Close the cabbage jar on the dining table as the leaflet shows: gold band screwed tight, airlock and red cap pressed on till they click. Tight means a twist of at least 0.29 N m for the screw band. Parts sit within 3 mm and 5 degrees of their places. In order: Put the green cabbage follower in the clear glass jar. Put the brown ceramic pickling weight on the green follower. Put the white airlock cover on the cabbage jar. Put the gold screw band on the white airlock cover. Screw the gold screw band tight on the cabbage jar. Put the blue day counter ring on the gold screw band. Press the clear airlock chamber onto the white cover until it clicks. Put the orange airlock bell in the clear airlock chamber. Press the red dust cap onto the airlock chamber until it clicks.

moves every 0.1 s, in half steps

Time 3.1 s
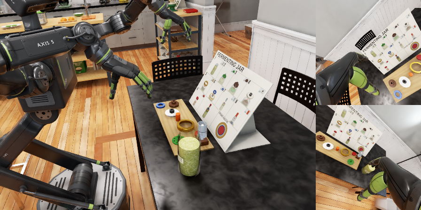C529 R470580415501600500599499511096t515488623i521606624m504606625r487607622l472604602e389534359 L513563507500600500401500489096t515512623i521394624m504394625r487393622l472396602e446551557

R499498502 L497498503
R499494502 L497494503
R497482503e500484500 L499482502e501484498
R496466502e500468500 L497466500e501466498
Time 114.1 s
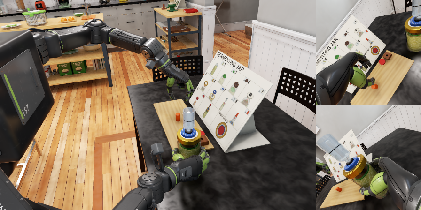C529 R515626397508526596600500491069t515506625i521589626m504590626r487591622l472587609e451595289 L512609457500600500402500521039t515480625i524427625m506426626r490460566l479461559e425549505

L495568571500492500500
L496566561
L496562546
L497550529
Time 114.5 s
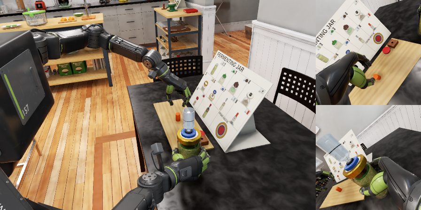C529 R515626397508526596600500491069t515506625i521589626m504590626r487591622l472587609e451595289 L511625473500600499402500517039t515480625i524427625m506426626r490460566l479461559e421554507

L497536513
L499516502
L498504499
hold
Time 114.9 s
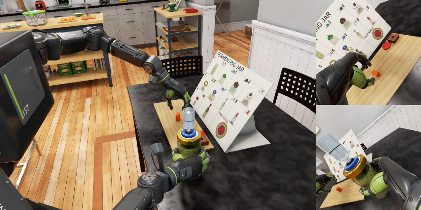C529 R515626397508526596600500491069t515506625i521589626m504590626r487591622l472587609e451595289 L511631475500600500402500517039t515480625i524427625m506426626r490460566l479461559e422556506

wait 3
L498496496
hold
L500496497
hold
hold
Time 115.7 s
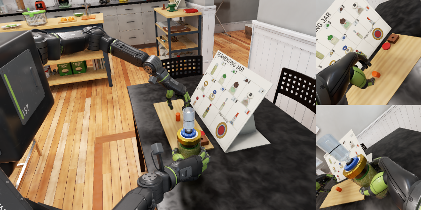C529 R515626397508526596600500491069t515506625i521589626m504590626r487591622l472587609e451595289 L511630474500600500402500517039t515480625i524427625m506426626r490460566l479461559e422556506

L497510495
L495526493
L495534493
L497530497t500494500i500506500m500507500
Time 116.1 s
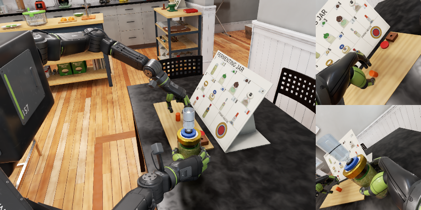C529 R515626397508526596600500491069t515506625i521589626m504590626r487591622l472587609e451595289 L511635474500600500402500517039t515480625i524427625m506426626r490460566l479461559e423558506

L498518499t500488500i500512500m500513500
L498506499t500488500i500512500
L498500499t500495499i499502499m500502499r500500499e507494498
Lt501492498i499503499m500503498r500500497l500499498
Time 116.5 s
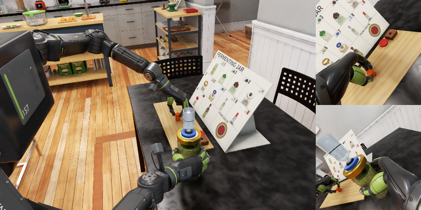C529 R515626397508526596600500491069t515506625i521589626m504590626r487591622l472587609e451595289 L511638474500600500402500517018t515470625i524438625m507437626r490460566l479461559e424558505

Lt501490496i499503498m499505497l501500497
Lt500491497i500504499r500500497l501499497
Li500504499m500507498r500500497l501499498
Lt499496500i500502500m500505499r500500497l501500498
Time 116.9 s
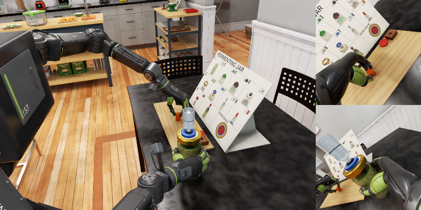C529 R515626397508526596600500491069t515506625i521589626m504590626r487591622l472587609e451595289 L511638474500600500402500517015t516467623i524439624m506437625r490460562l479460556e424558505

L497494497r500500497l500500498
L498480496t499495499r500500497l500500498
L499464494t500493498i500502500l500500498
L501442480
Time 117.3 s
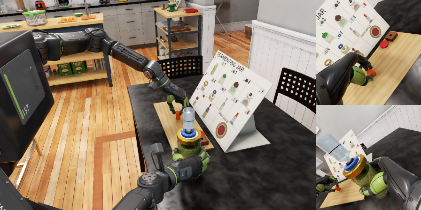C529 R515626397508526596600500491069t515506625i521589626m504590626r487591622l472587609e451595289 L511634473500600500402500517015t515468624i524439625m506437625r490460559l479460553e423557506

L498428465502504501500i499503499m500505498r500499498l500499499
L501418446502506501500
L503416434500508500500
L502416426500508500500t499493498r499499499l500499499
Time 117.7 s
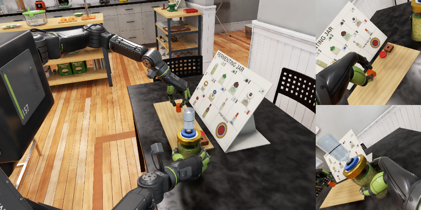C529 R515626397508526596600500491069t515506625i521589626m504590626r487591622l472587609e451595289 L511618463500600500402500521015t515468624i523440625m506437625r490459557l479459552e424552506

L503418422500508500500t499491497m500506498
L502422419500508500500t499492498m500505498r500498499e539470481
Ri499486500r501496500 L501424418502508501500t500493498
L501426418502508501500
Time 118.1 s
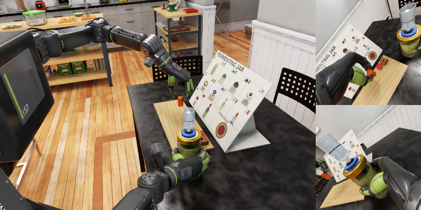C529 R515626397508526596600500491069t515506625i521589626m504590626r488591622l472587609e451595289 L512602446500600501404500527015t515468624i523440625m506437625r490457556l478458551e432546502

L504428414500510500500
L504430414500510500500
L502432410499508502500
L502434410500508500500e551462451
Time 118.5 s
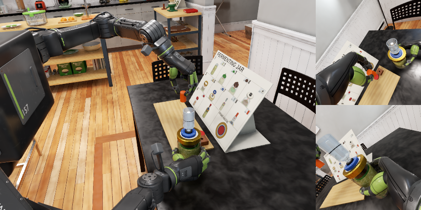C529 R515626397508526596600500491069t515506625i521589626m504590626r488591622l472587609e451595290 L513587427499600500406499533015t515468624i523440625m506437625r490457556l478458551e442541494

L502440410500508500500
L501444408500508500500
L503450409498506499500
L502466419498504499500
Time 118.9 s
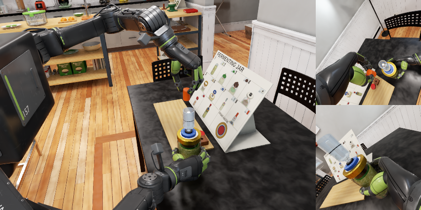C529 R515626397508526596600500492069t515506625i520589626m504590626r488591622l472587609e452596289 L514575408500600501408500538015t515468624i523440625m506437625r490457556l478458551e453534482

L500484435
L499502457
L499514476
L499514492
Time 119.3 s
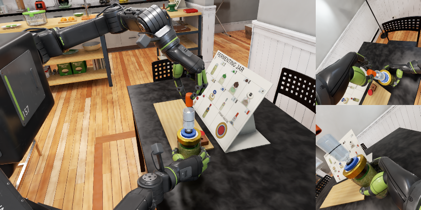C529 R515626397508526596600500492069t515506625i520589626m504590626r488591622l472587609e452596289 L515575397500600500408500539015t515468624i523440625m506437625r490457556l478458551e458533475

hold
L497500500
hold
hold
hold
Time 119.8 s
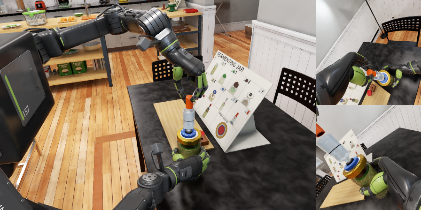C529 R515626397508526596600500492069t515506625i520589626m504590626r488591622l472587609e452596289 L515576397500600500408500539015t515468624i523440625m506437625r490457556l478458551e458534474

L497498503
hold
hold
L497498500
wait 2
L497500500
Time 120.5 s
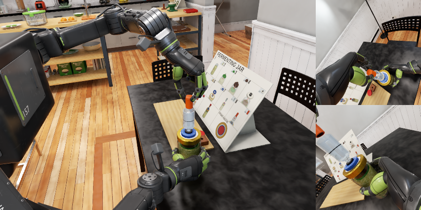C529 R515626397508526596600500492069t515506625i520589626m504590626r488591622l472587609e452596289 L515576397500600500408500539015t515468624i523440625m506437625r490457556l478458551e458534475

L496504502496500502500
L496506502493500502500
L497506500e498502506
L497506500
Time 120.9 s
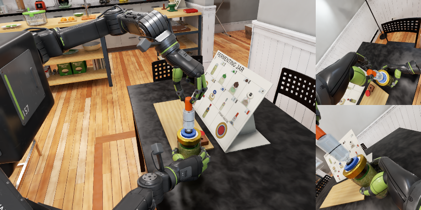C529 R515626397508526596600500492069t515506625i520589626m504590626r488591622l472587609e451595289 L514578397499600497408500539015t515468624i523440625m506437625r490457556l478458551e457535476

Ri500486500r499497500 L497508500
L497510500
L497508500
L497508500
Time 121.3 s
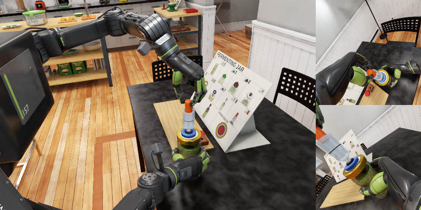C529 R515626397508526596600500492069t515506625i521589626m504590626r487591622l472587609e451596289 L514580397499600497408500539015t515468624i523440625m506437625r490457556l478458551e457536476

L498508499
L498508499
L497508500
L497508500
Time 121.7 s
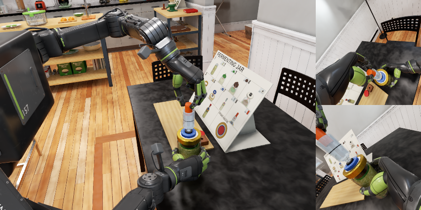C529 R515626397508526596600500492069t515506625i521589626m504590626r487591622l472587609e451595289 L514582397499600497408500539015t515468624i523440625m506437625r490457556l478458551e457537476

L497508500
L497508500
L497508500
L500506500t499493498i500503499m500504499
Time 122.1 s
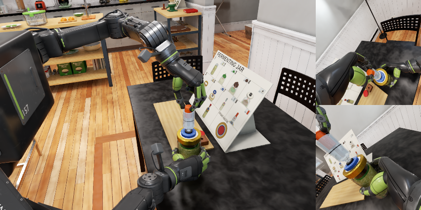C529 R515626397508526596600500492069t515506625i521589626m504590626r487591622l472587609e451595289 L514584397499600497408500539015t515468624i523440625m506437625r490457556l478458551e457538477

L500504500
L497502500
hold
Lt500492498i499503499m500505498
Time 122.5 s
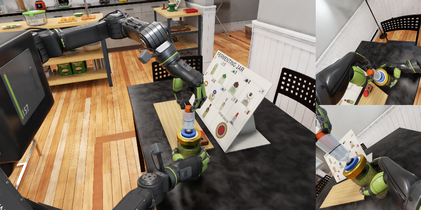C529 R515626397508526596600500492069t515506625i521589626m504590626r487591622l472587609e451595289 L514585397499600497408500539015t514468624i523440624m506437625r490457556l478458551e457539477

L497498500t500491498i499504499m500506498
hold
hold
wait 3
L498498499t501493498i500502499m500504499
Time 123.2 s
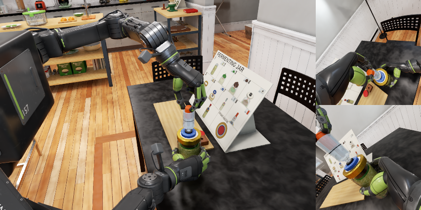C529 R515626397508526596600500491069t515506625i521589626m504590626r487591622l472587609e451595289 L514585397499600497408500539015t514468624i523440625m506437625r490457556l478458551e457538476

Lt500495499m500503499
L498498499500498500500t500498500i500501500m500501500
L498498499500496500500t500501500i500499500m500499500
Lt500503500i500497500m500496500
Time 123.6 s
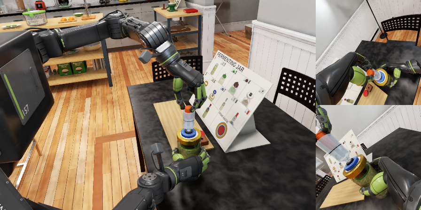C529 R515626397508526596600500491069t515506625i521589626m504590626r487591622l472587609e451595289 L514585397499600497407500538017t514470625i523440625m506437625r490457556l478458551e458538476

L497498500500498500500t500504500i500495500m500494500
L497494500500500500500t500513500i500486501m500485500r500501502l500501501
L497488500500504500500t500511500i500487501m500488500r500502506l501502505
L497484500m500494500r500501504l500501504
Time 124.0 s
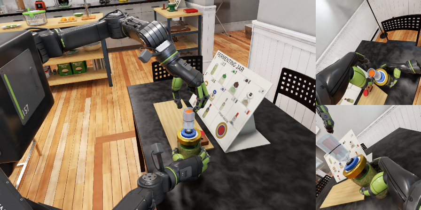C529 R515626397508526596600500492069t515506625i521589626m504590626r487591622l472587609e451595289 L514584397499600497407500538035t514478625i524430625m506426626r490458557l478459552e457538476

L497484500r500501503l500501503
L498488499t501501500r500500502l500500502
Li500499500
Lr500500502l500500502
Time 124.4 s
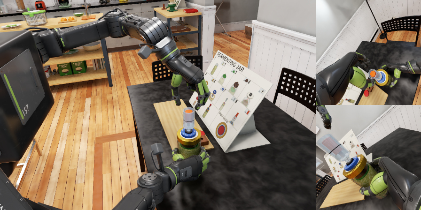C529 R515626397508526596600500492069t515506625i521589626m504590626r487591622l472587609e451595289 L514582397499600497408500539044t515483625i523424625m506424625r490459563l478460557e457537476

Lr500500502
L499496502l500500502
L500484503r500500502
Rt499527497r501496500 L503472505l501500501
L513478516r500501502l501501501
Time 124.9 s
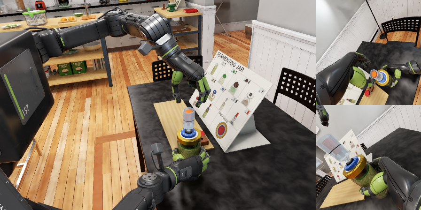C529 R515626397508526596600500491069t515506625i521589626m504590626r487591622l472587609e451595289 L515579398499600497408500539044t515483625i523424625m506424625r490459565l478460559e457536476

L524492528t500505500i500494500m500494500
L539514540t500507500i500493500m500493500
L549534551501498498500
L553550555501496498500
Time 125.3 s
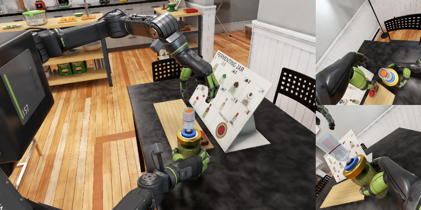C529 R515626397508526596600500491069t515506625i521589626m504590626r488591622l472587609e451595289 L523582406499600497408500538057t515489625i524418625m506417625r491460566l479461560e456539478

L555560559501496498500
L555566559501496498500e502532501
L554568558501496498500e503530497
L553570555501496498500
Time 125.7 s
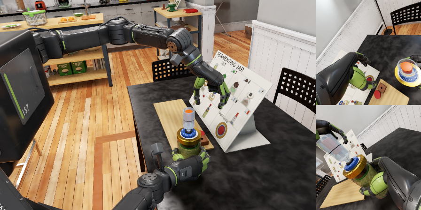C529 R515626397508526596600500491069t515506625i521589626m504590626r488591622l472587609e451595289 L535596419499600498407500536058t515490625i524417625m506417625r491460566l479461560e456546479

L550572552501496498500
L552572551501496498500
L550574549501496498500
L547578550503496497500
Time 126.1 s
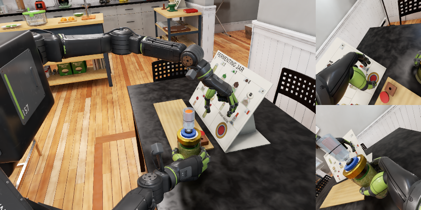C529 R515626397508526596600500491069t515506625i521589626m504590626r488591622l472587609e451595289 L547612430499600499406499533058t515490625i524417625m506417625r491460566l479461560e458555474

L545578546503496497500
L539572538
L533568532
L519554521
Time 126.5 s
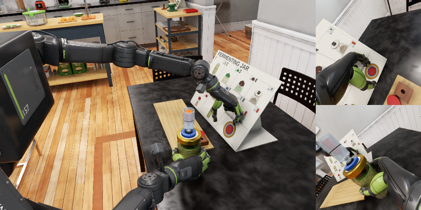C529 R515626397508526596600500491069t515506625i521589626m504590626r488591622l472587609e451595289 L556628439500600500405500532058t515490625i524417625m506418625r491460566l479461560e461565464

L508538512501498498500m500499500
L503518505
Lm500499500
Lm500498500
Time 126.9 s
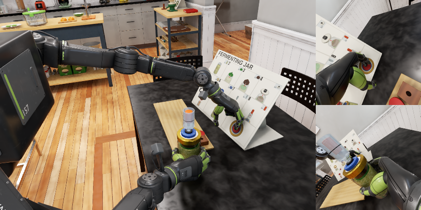C529 R515626397508526596600500491069t515506625i521589626m504590626r488591622l472587609e451595289 L558634441500600500405500531058t515490625i524417625m506417625r491460566l479461560e462568459

hold
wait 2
L497496497
hold
L496496499
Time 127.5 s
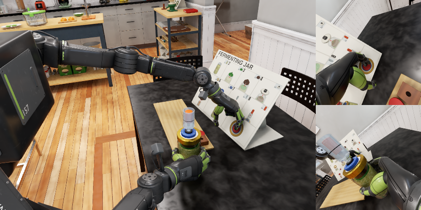C529 R515626397508526596600500491069t515506625i521589626m504590626r488591622l472587609e451595289 L558634441500600500405500531059t515490625i524417625m506416625r491460566l479461560e462568459

L496496499
hold
Lm500501500
L492490501
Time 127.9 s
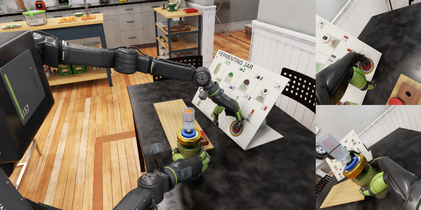C529 R515626397508526596600500491069t515506625i521589626m504590626r488591622l472587609e451595289 L557634440500600500405500531059t515490625i524417625m506416625r491460566l479461560e462568459

L482478500500498500500
L468470504500494500500e481474560
L447466508500490500500e469464581
L430470509499486502500e461466585
